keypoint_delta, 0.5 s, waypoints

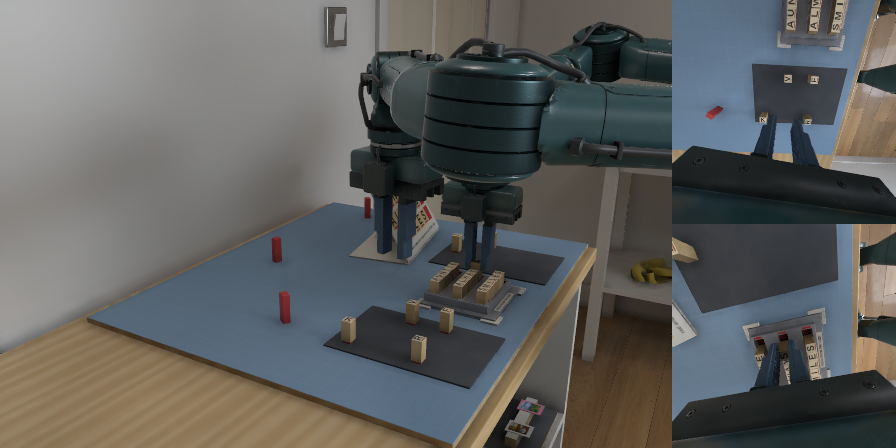R 216 365 918, 0 100 0, 85 0 -52, 13. L 72 281 760, 0 100 0, 75 -1 -67, 21. Base. Camera 1222, 0 31 95, 100 1 0

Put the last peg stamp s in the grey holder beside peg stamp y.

R498511497511500494489500507 L383549544487501493507500509
